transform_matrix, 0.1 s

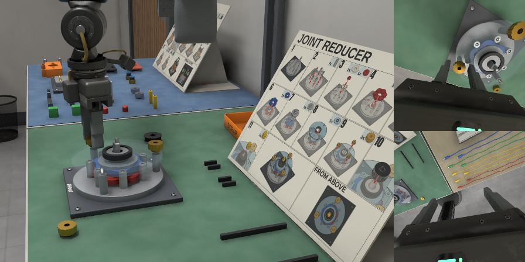R 517 -350 370, 0 0 -100, 0 -100 0, 110. L 414 210 79, 0 0 -100, 36 -93 0, 41. Base. Camera 481 -652 398, 14 93 -34, 99 -15 1
right matrix: 1.000 0.000 -0.001 0.517 0.000 -1.000 0.000 -0.350 -0.001 0.000 -1.000 0.370; gripper: 0.110
left matrix: 0.934 0.357 0.001 0.414 0.357 -0.934 0.000 0.210 0.001 0.001 -1.000 0.079; gripper: 0.041
base: 0.000 0.000 0.000

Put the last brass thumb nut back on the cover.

left matrix: 0.933 0.361 0.001 0.414 0.361 -0.933 0.000 0.210 0.001 0.000 -1.000 0.097
